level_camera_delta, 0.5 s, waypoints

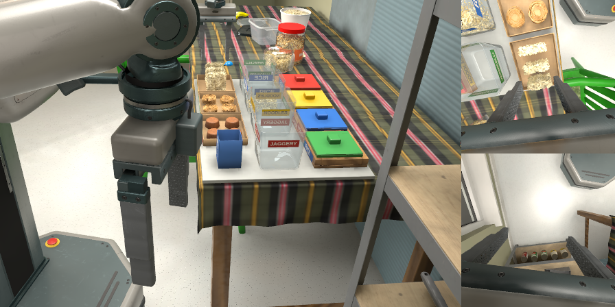R -67 361 401, 0 100 0, 17 0 99, 128. L -31 488 1402, 2 100 2, -100 2 -5, 68. Base. Camera 607, 2 52 85, 100 -4 0

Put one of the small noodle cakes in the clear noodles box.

R500500500 L497502516497494503500 B500500500
